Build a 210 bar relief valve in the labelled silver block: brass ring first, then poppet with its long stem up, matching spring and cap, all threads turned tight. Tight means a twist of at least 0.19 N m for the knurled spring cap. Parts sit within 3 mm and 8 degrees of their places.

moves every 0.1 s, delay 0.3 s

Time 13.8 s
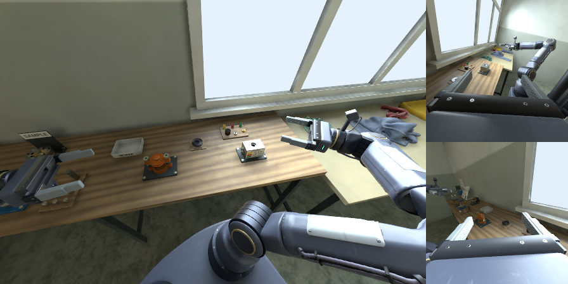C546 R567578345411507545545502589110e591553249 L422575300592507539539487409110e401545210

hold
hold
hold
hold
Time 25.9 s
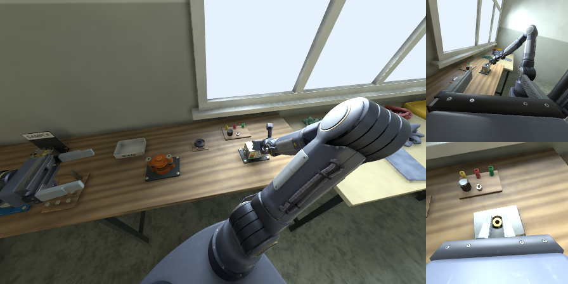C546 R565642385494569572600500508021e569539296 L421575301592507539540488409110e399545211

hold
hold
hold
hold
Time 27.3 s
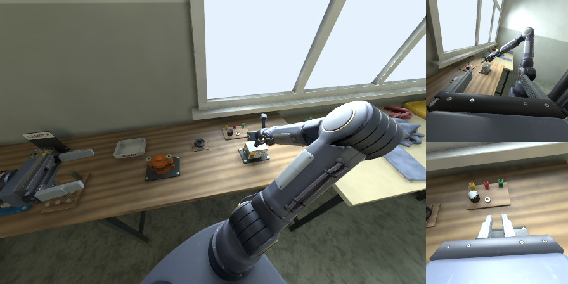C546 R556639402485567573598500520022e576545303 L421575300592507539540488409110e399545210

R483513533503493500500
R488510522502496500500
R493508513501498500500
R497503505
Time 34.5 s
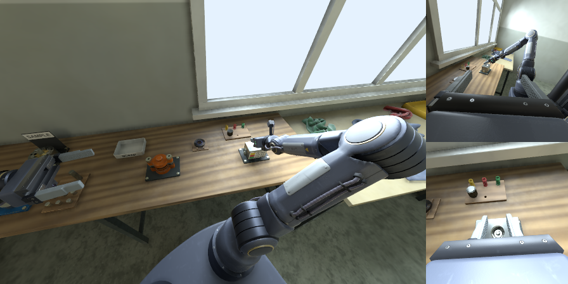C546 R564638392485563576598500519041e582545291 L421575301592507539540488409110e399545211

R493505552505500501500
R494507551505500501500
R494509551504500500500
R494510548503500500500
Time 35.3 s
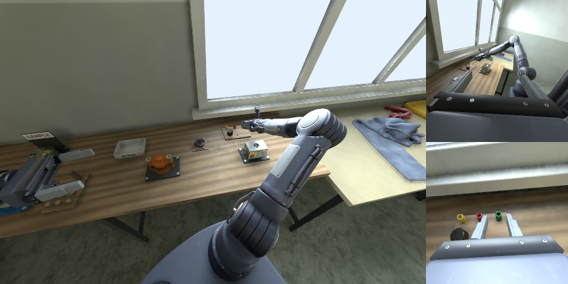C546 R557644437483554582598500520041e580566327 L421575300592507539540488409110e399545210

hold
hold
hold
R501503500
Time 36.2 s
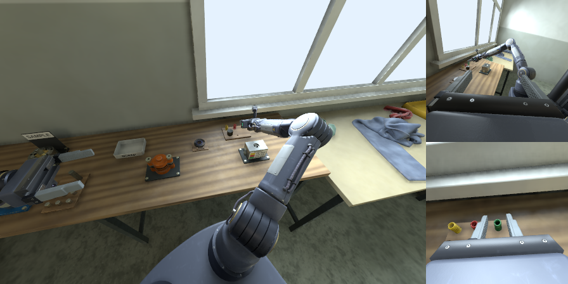C546 R557649443482553583598500521041e580573332 L421575300592507539540488409110e399545210

R500505500
hold
hold
hold
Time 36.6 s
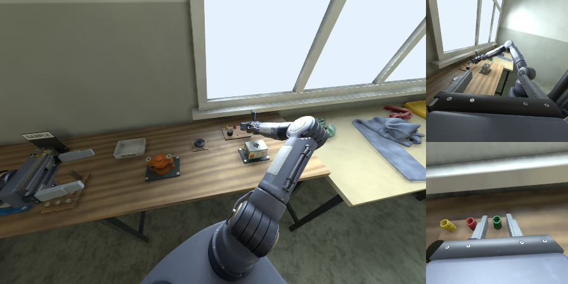C546 R556655444482553583598500521041e581577334 L421575300592507539540488409110e399545210

R500499499500500500460
hold
hold
hold
hold
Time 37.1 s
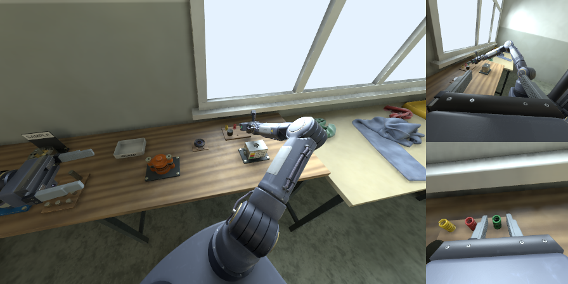C546 R557655444483553583598500520038e581577334 L421575300592507539540488409110e399545210

hold
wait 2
R500492498
R500486495
R502480484
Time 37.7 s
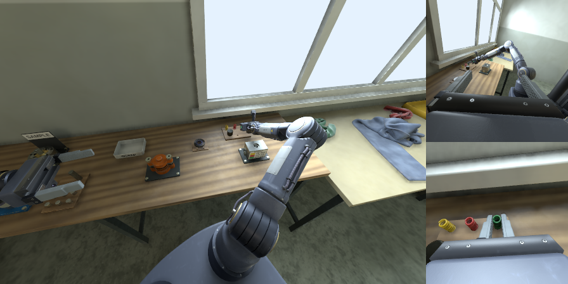C546 R557655444483553583598500520018e581577334 L421575300592507539540488409110e399545210

R504477471e506475476
R505475460e508470468
R506476455e507469464
R506477452500500500500e506470461
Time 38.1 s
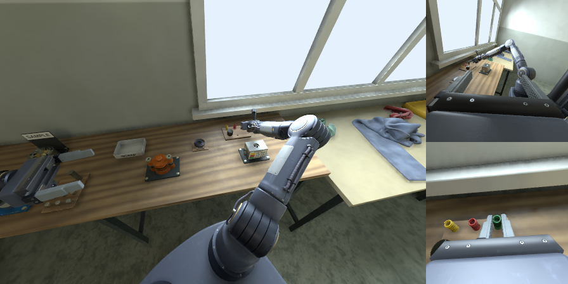C546 R557649439483553583598500520018e582569327 L421575300592507539539488409110e399545210

R506478452e505473459
R507479451e504475456
R506481452500500500500e503479456
R506484452500501500500e502482455
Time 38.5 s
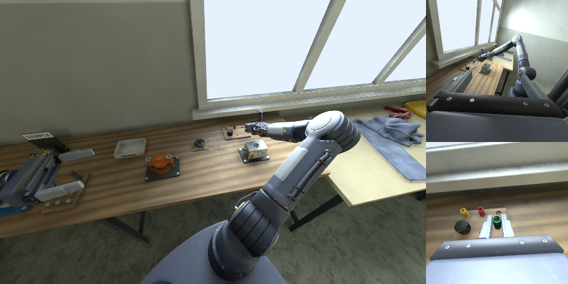C546 R560639420483553583598500520018e584556311 L421575300592507539539488409110e399545210

R507486453e499484456
R507491455e499488459
R506496458e501493463
R504501469e502497475
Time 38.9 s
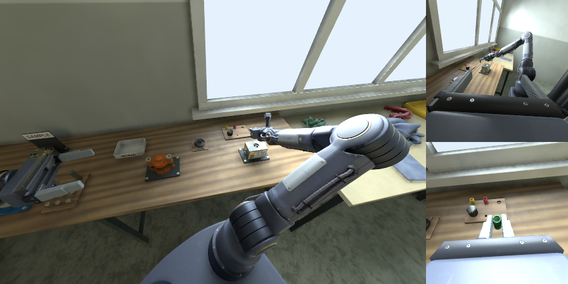C546 R563632400484553583598500519018e584547292 L421574300592507539539488409110e399545210

R503505482e502500488
R501504493
hold
hold
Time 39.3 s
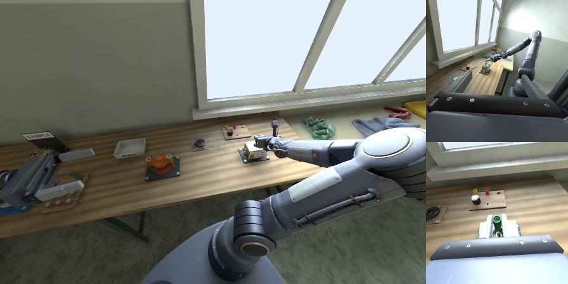C546 R565631385484553583598499519018e584545282 L421575301592507539539488409110e399545211

R501499499
hold
R501502499
R500507499
R500511499
R500512499
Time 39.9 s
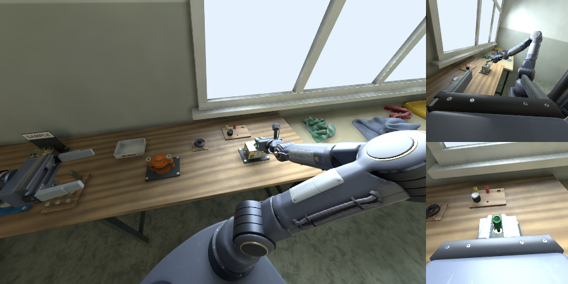C546 R565632384484553583598500519018e584545282 L421574300592507539540488409110e399545211

R500511499
R500510499
R500507499
hold
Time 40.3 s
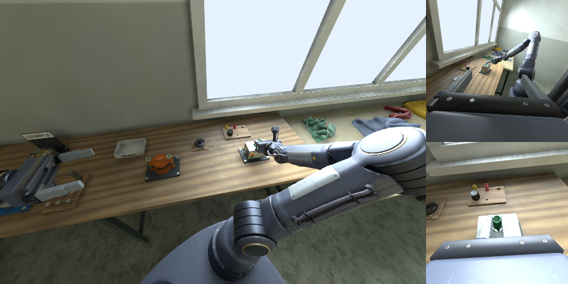C546 R565636384484553583598500519018e585546285 L421574300592507539540488409110e399545210

R500500499
hold
hold
R501499499500500500514
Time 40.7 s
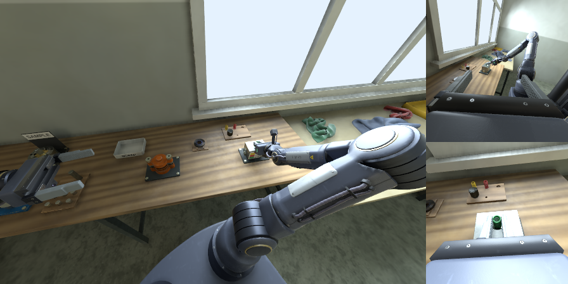C546 R565640384484553583598500519018e586548288 L421574300592507539540488409110e399545210

hold
hold
hold
hold
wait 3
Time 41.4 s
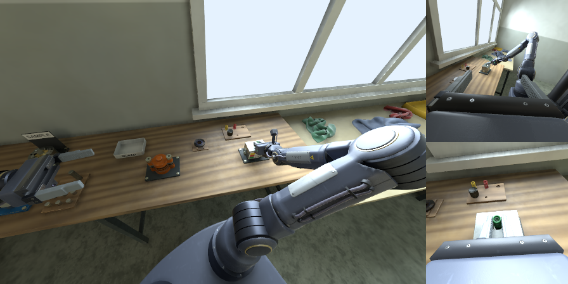C546 R565640384484553583598500519018e586548288 L421574300592507539540488409110e399545210

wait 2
R500493499500500500525
R498485500499499500500
R492481508494497498500
R486481517489495495500
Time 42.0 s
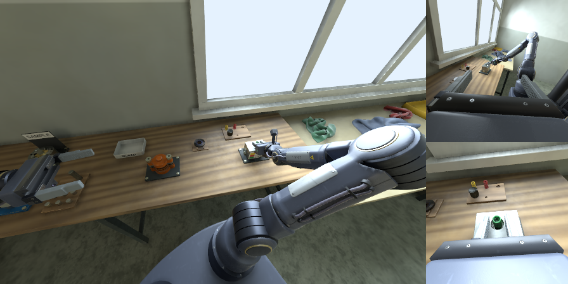C546 R565640384484553583598500519032e585547287 L421574300592507539540488409110e399545210

R481488522487493493500
R480496523486493493500
R481502522485493493500
R482504521485492493500
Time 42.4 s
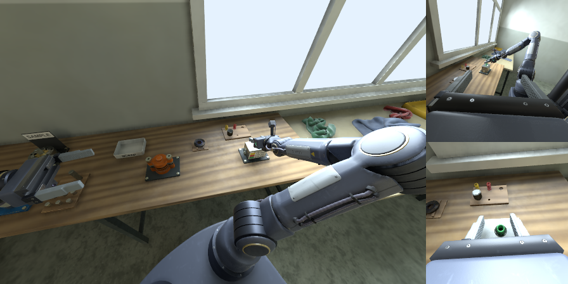C546 R561632390483563576597497525057e585547287 L421574301592507539540488409110e399545211

R483506519485492493500e504518538
R484507517484492492500
R484507517484492492500
R484508516485493493500
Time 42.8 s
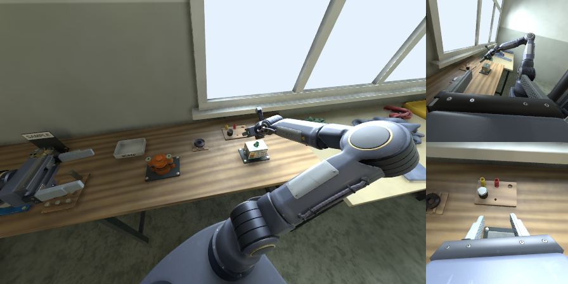C546 R552633399482579558593494536057e588554301 L421575300592507539540488409110e399545210

R484508516485493493500
R484508517485492492500
R483509519485492492500
R482510520485492493500
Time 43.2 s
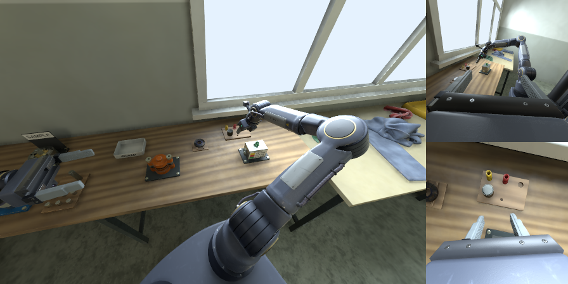C546 R545637407486592536588494548057e585564320 L421575300592507539540488409110e399545210

R481512522486493493500e465539547
R481513522487493493500e460544544
R486512516491495495500e465536534
R491508510495498497500e476525519
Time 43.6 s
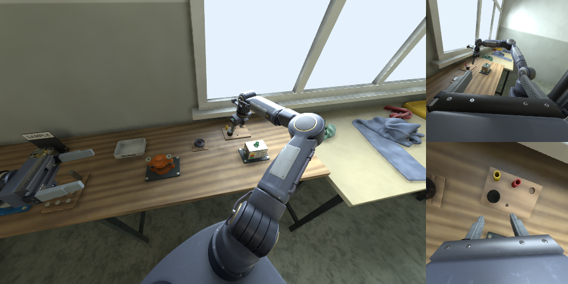C546 R538642416494599513581497559057e573579340 L421575300592507539540488409110e399545210

R497503504498499498500e487514510
R499500501
hold
hold
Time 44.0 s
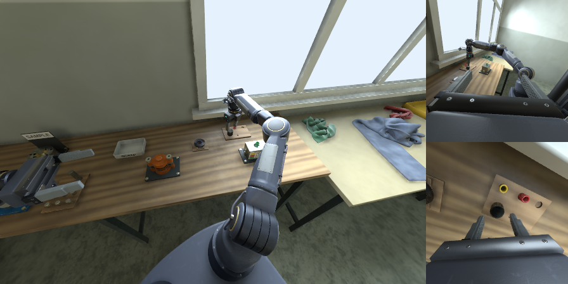C546 R532646422500600500577500564057e562590350 L422574300592507539540488409110e399545210

R500506499
R500513499
R501518499
R501518499
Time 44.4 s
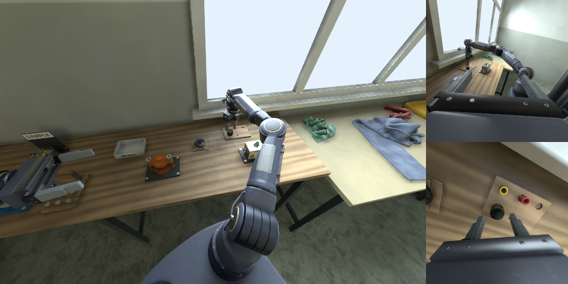C546 R532647423500600500576500564057e562591350 L422574300592507539540488409110e399545210

R500516499
R500513499
hold
R500501499
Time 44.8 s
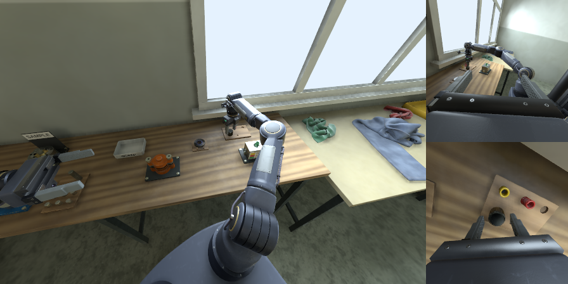C546 R532655423500600500576500564057e563595351 L421574300592507539540488409110e399545210

hold
hold
R500499499500500500460
R500499499500500500460
R500499499500500500460
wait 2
R500499499500500500460
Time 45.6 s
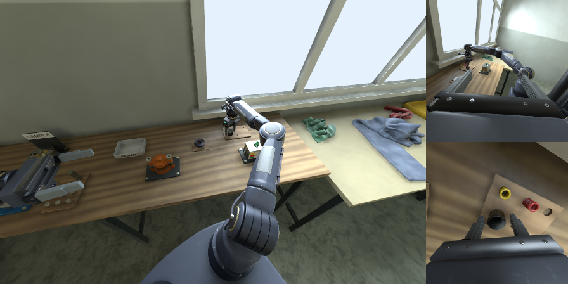C546 R533657423500600500576500564057e563596351 L421574300592507539540488409110e399545210

R500499499500500500490
R500499499500500500490
R500499499501500500490
hold
hold
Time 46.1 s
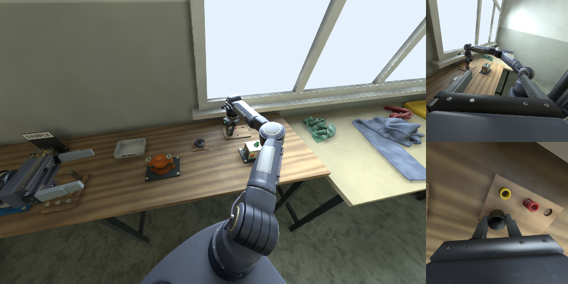C546 R533657423500600500576500564038e563596351 L421574300592507539540488409110e399545210

hold
hold
hold
hold
hold
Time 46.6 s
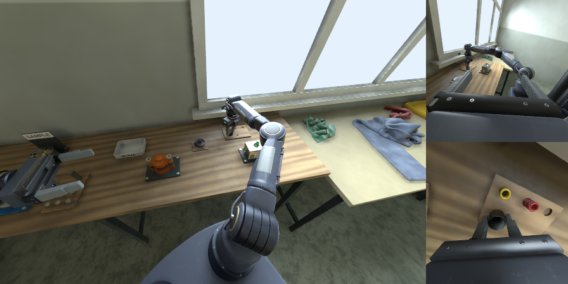C546 R532657423500600500576500564038e564596351 L421574300592507539540488409110e399545210

R501492498
R503484496500498500500
R509476488500493500500e510483492
R515471480500487500500e520478485
R519471476500483500500e524479482
R518474476499482501500e522483482
R517478478499481501500e519484482
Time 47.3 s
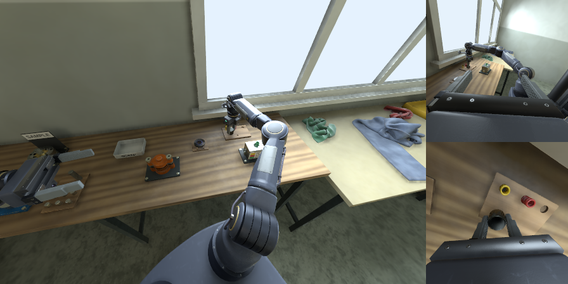C546 R535651420501600500572499570038e569589347 L422574300592507539539488409110e399545210

R516480479500481500500
R516481479500481500500
R516482480500482500500
R516484480500482500500
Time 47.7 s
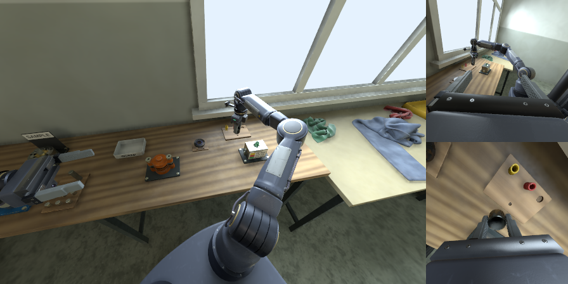C546 R542642411500600500553500585038e576584341 L421575300592507539539488409110e399545210

R516484479500481500500
R517484479500481500500
R517485478500482500500
R518486476500482500500
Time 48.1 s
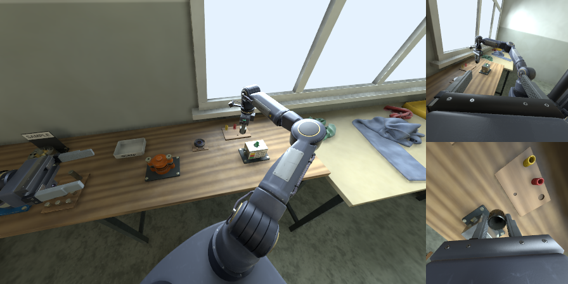C546 R549634402500600500524500597038e585577330 L421574300592507539539488409110e399545210

R520488474499482499500e513488475
R522494472499482499500e515491473
R522502472500483500500e517495472
R517508479500488500500
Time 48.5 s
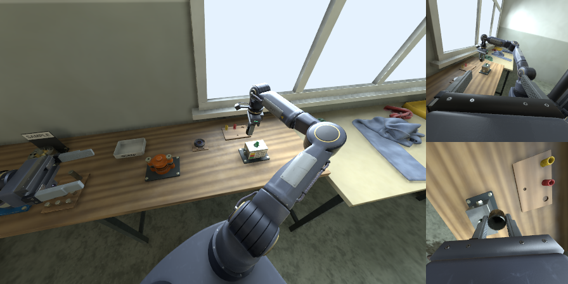C546 R557628393500600501497499600038e591573320 L421574300592507539539488409110e399545210

R509510488500493500500
R503507495
hold
hold
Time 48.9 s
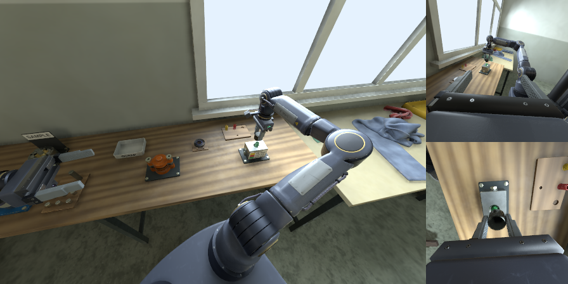C546 R565630383500600500476500597038e597572312 L421575300592507539539488409110e398545210

hold
R500503498
R500507498
R500511499
R500512499
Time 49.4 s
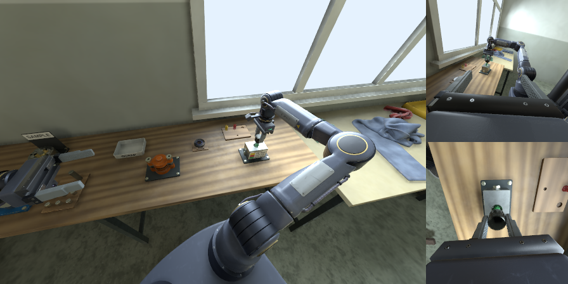C546 R565632383500600500474500597038e598573311 L421575300592507539540488409110e399545210

R500512499
R499509499
R499507498
R500505498
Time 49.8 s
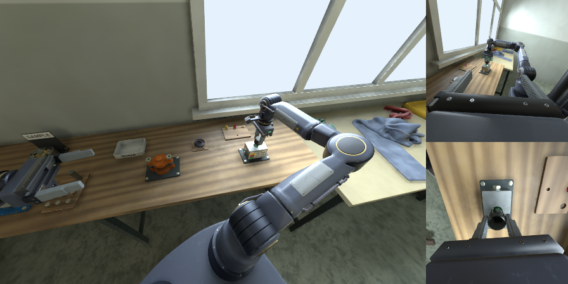C546 R565637383500600500474500597038e599576312 L421575300592507539540488409110e399545210

R501502499
hold
hold
R500501499500511500500
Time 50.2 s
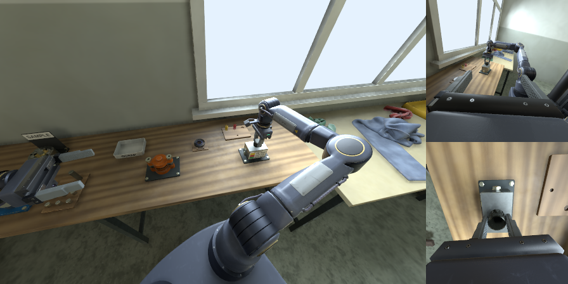C546 R565640383500600500474500597038e599577312 L421575300592507539540488409110e399545210

R500501499500523500500
R500501499500537500500
R500501499500547500500e493487498
R500501499500552500500
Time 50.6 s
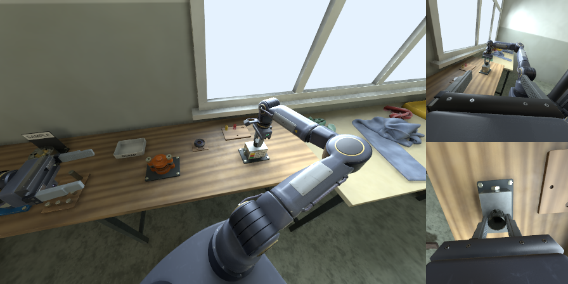C546 R565640383500600500490500599038e599576312 L421575300592507539540488409110e399545210

R500501499500553500500
R500501499500554500500e491485498
R501501499500553500500
R501501499500554500500
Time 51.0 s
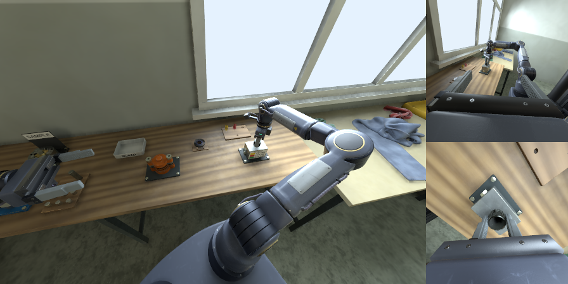C546 R565640383501600500558500581038e596570312 L421575301592507539540488409110e399545211

R501501499501553500500
R501501499501554500500e489485499
R501501499500553500500
R501501499500553500500
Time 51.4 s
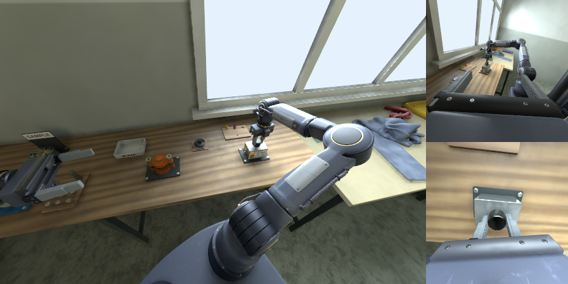C546 R565640383500600500598500517038e592565311 L421574300592507539540488409110e399545210

R501501499501553500500e488488500
R501501499500553500500
R501501499500554500500
R501501499500553500500
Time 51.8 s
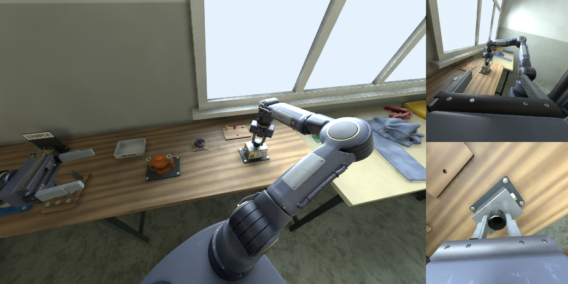C546 R565640383500600500583500444038e587559311 L421575300592507539540488409110e399545211

R501501499500553500500
R501501499500553500500e497497501
R501501499500554500500e501500500
R501501499500553500500
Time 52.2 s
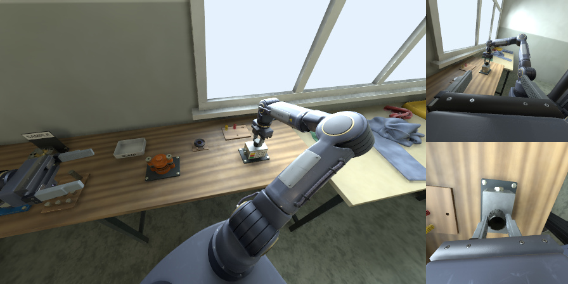C546 R565640383500600500519500402038e584556311 L421574300592507539540488409110e399545210

R502501499500551500500e500501500
R501501498500542500500
R501501498500531500500
R501501498500517500500
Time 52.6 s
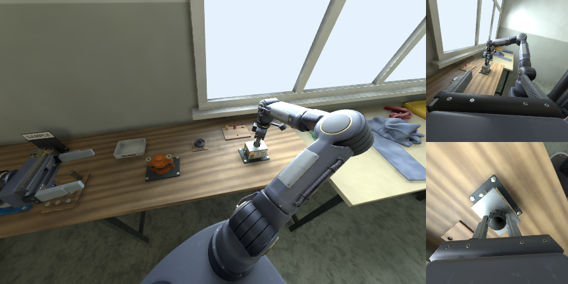C546 R565640383500600500445500416038e583555311 L421575300592507539540488409110e399545210

hold
hold
R501501498500501500510
hold
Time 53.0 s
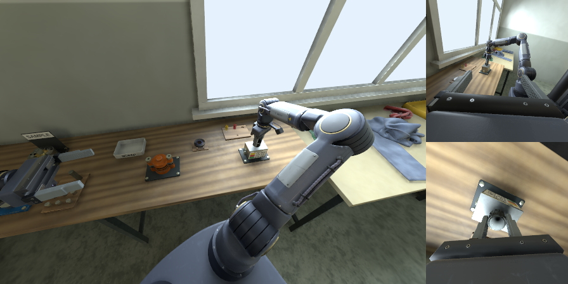C546 R565640383500600500424500435038e583555311 L421574300592507539540488409110e399545210

hold
hold
R500500499500498500500
R500499499500488500500
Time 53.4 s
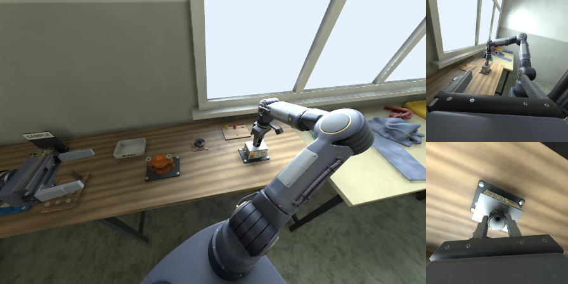C546 R565640383500600500423500436048e583555311 L421574300592507539540488409110e399545210

R500499499500476500500
R500499499500462500500
R500499499501451500500e509508500
R500499499501445500500
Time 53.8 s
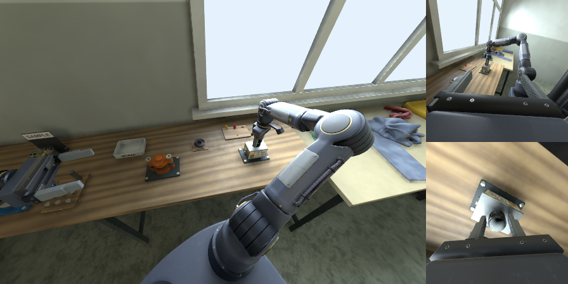C546 R565640383500600500436500423048e584556311 L421574300592507539540488409110e399545210

R500499499500443500500
R500499499500444500500e511513501
R500499499500446500500
R500499499500445500500
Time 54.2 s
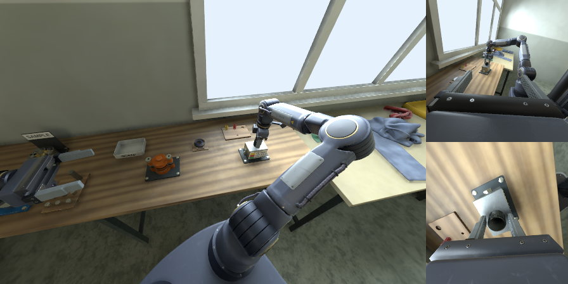C546 R565640383500600500508500400048e589561311 L421575300592507539540488409110e399545210

R500499499500445500500e510513501
R500499499500443500500
R500499499500444500500
R500499499500445500500
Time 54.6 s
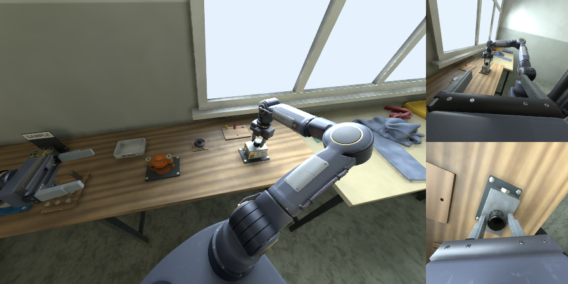C546 R565640383500600500577500437048e593566311 L421574300592507539540488409110e399545210

R500499499501445500500e508513501
R500499499500444500500
R500499499500444500500
R499499499500444500500
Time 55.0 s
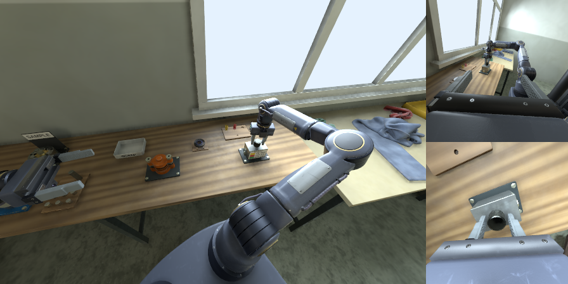C546 R565640383500600500599500515048e597573312 L421575300592507539540488409110e399545210

R500499498500444500500
R500499499500444500500
R500499499500445500500
R500499499500444500500e503510502
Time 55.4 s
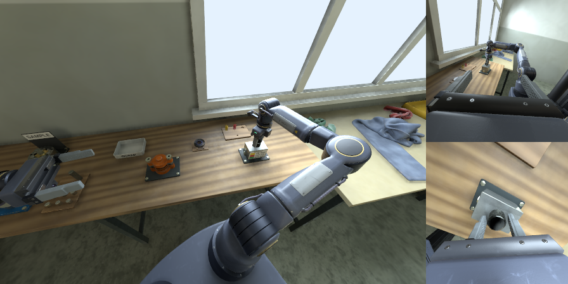C546 R565640383500600500556500583048e600579313 L421575300592507539540488409110e399545210

R500499499500444500500
R500499499500445500500
R500499499500445500500
R500499499500445500500
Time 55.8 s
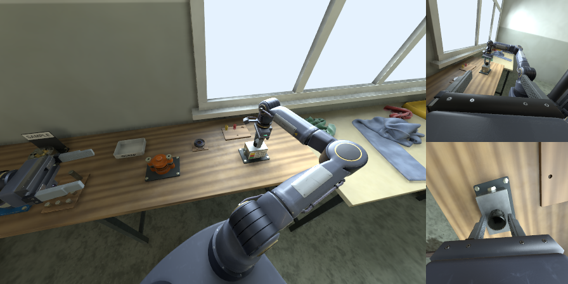C546 R565640383500600500478500597048e602584313 L421575300592507539540488409110e399545210

R500499499500445500500
R500499498500456499500
R499499499500469499500
R499499499500483500500
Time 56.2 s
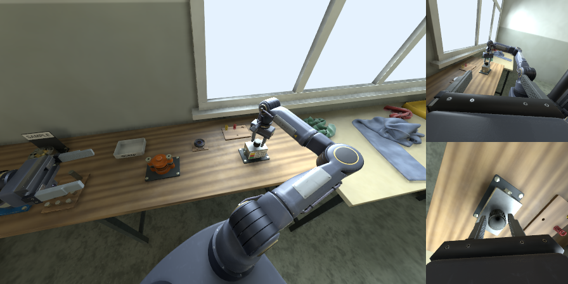C546 R565640383500600500413500550048e603589314 L421575300592507539540488409110e399545210

hold
hold
hold
R500499499500500500477
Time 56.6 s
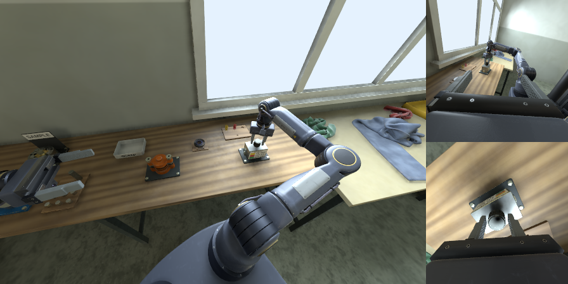C546 R565640383500600500403500522048e603591315 L421575300592507539540488409110e399545210

hold
hold
hold
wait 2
R500499498500507500500
